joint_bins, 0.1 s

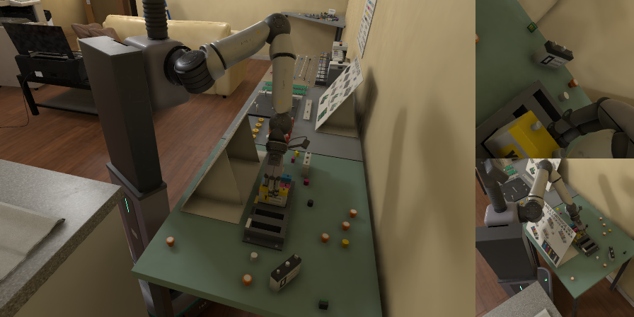R joints 116 13 -51 130 21 -7 83, 122 -454 902, -3 0 -100, -84 -54 3, 17, tips 13 24 104, 19 53 105, 5 53 106, -9 36 47. Torso joints 828. Base. Camera -425 -857 1465, 58 60 -56, 73 -69 2

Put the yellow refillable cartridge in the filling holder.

125 129 130 126 129 129 129 6 128 128 128 128 128 128 128 128 128 128 128 128 128 128 128 128
